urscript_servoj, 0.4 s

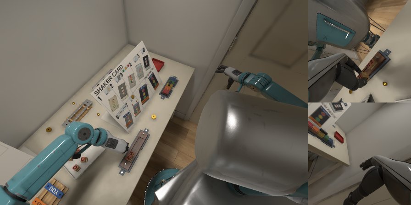R joints -49 56 56 130 40 -46 24, 398 -522 931, 29 -25 -92, 95 -7 32, 96, tips 15 -12 123, 21 106 124, 4 106 125. L joints 94 56 -95 118 116 -62 -99, 382 146 896, 26 -24 -94, 80 60 7, 5, tips 15 -32 124, 15 -62 125, 7 -43 64. Torso joints 257. Base. Camera 167 147 1528, 43 -33 -84, -55 -83 4
servoj([-0.8523, 0.9801, 0.9711, 2.2693, 0.7010, -0.8094, 0.4215]) # right
rq_move(0) # right
set_thumb([0.015, -0.012, 0.123]) # right
set_index([0.021, 0.106, 0.124]) # right
set_middle([0.004, 0.106, 0.125]) # right
servoj([1.6360, 0.9768, -1.6665, 2.0607, 2.0228, -1.0881, -1.7207]) # left
rq_move(240) # left
set_thumb([0.015, -0.032, 0.124]) # left
set_index([0.015, -0.062, 0.125]) # left
set_middle([0.007, -0.043, 0.064]) # left
set_torso([0.257])
set_base([0.000, 0.000, 0.0000])

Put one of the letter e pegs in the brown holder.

servoj([1.5357, 0.8851, -1.6967, 2.0613, 2.0153, -1.0166, -1.8189]) # left
rq_move(255) # left
set_thumb([0.016, -0.042, 0.121]) # left
set_index([0.017, -0.053, 0.122]) # left
set_middle([0.007, -0.044, 0.063]) # left
set_base([0.000, 0.000, -0.0001])
